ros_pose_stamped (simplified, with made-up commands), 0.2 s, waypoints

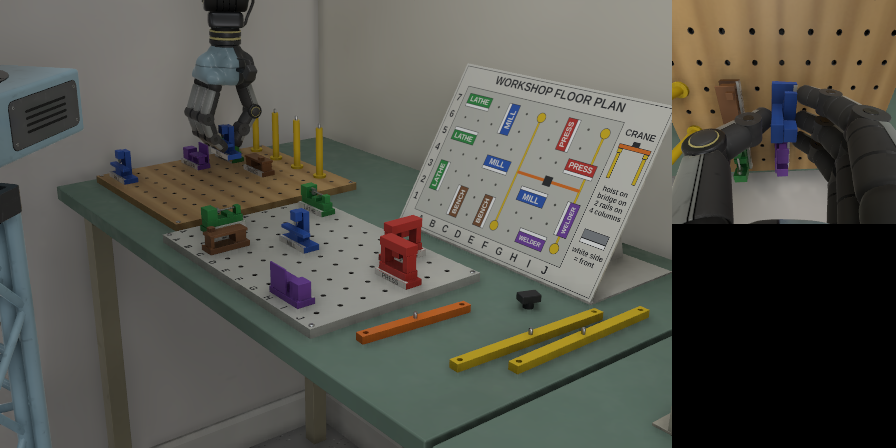R 757 -58 89, -4 3 -100, -77 64 5, 22, tips 0 -24 176, 30 22 178, 0 22 178, -30 22 178. Camera -813 -743 539, 90 26 -35, 28 -96 0
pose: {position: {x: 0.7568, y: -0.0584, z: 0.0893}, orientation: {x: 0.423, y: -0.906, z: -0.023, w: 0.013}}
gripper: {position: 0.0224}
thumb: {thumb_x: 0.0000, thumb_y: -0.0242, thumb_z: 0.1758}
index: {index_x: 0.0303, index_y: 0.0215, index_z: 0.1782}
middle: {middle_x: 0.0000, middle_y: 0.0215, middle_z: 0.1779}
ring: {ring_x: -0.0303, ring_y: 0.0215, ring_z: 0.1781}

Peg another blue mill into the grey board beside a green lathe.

pose: {position: {x: 0.7380, y: -0.0877, z: 0.1007}, orientation: {x: 0.356, y: -0.934, z: -0.026, w: 0.012}}
gripper: {position: 0.0079}
thumb: {thumb_x: 0.0000, thumb_y: -0.0153, thumb_z: 0.1723}
index: {index_x: 0.0303, index_y: 0.0158, index_z: 0.1764}
middle: {middle_x: 0.0000, middle_y: 0.0161, middle_z: 0.1770}
ring: {ring_x: -0.0303, ring_y: 0.0159, ring_z: 0.1764}
